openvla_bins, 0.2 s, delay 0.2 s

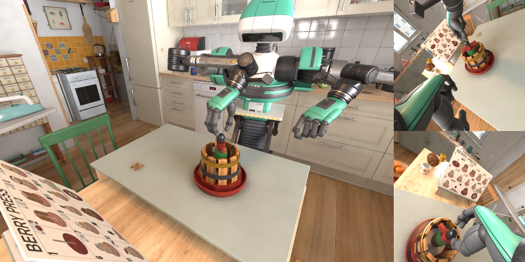R 81 -5 614, 2 89 46, -87 24 -43, 31, tips 15 24 124, 24 70 125, 7 70 125, -10 40 66, -22 39 60. L 351 25 585, 2 89 45, 94 -17 29, 31, tips 16 -16 107, 16 -79 108, 6 -44 74, -10 -40 66, -22 -39 60. Base. Camera 595, -3 -89 -45

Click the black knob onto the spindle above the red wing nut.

128 127 128 127 129 127 56 128 128 128 128 126 128 128 127 127 128 128 128 128 128 128 128 128 128 128 128 128 82 128 128 128 128 128 128 128 128 128 128 128 128 128 128 128 128 128 128
